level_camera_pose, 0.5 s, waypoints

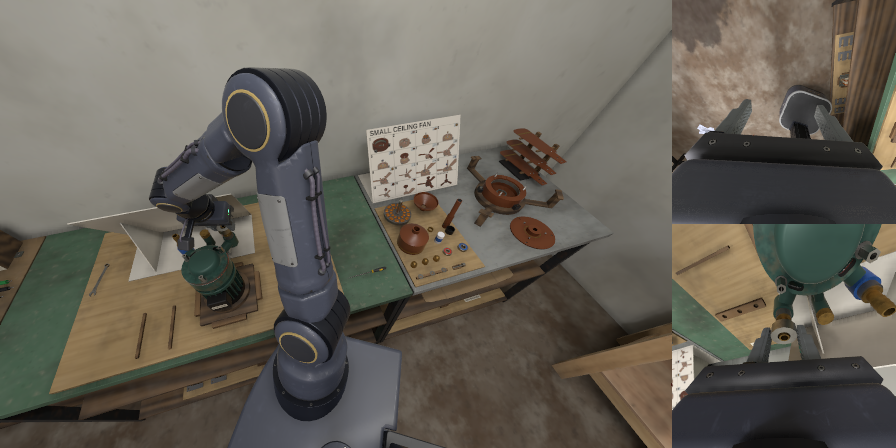R -311 542 420, -1 94 34, -100 0 -3, 36. L -544 468 -355, 1 100 1, -3 -1 100, 92. Base. Head -76 52. Camera 793, 0 78 62, 100 0 0
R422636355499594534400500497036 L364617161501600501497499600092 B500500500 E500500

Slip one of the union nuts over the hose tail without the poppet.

R422641355499594534400500497000
